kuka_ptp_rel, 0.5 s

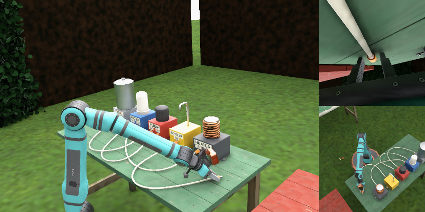R joints 56 4 117 43 17 -52, 514 -589 18, 56 -48 -67, 64 77 0, 36. Camera -646 -1195 882, 73 59 -33, 61 -79 -7

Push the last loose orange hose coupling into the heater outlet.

PTP_REL {A1 -0.08, A2 -0.06, A3 0.05, A4 -0.16, A5 -0.07, A6 0.15}
GRIP(0.4)
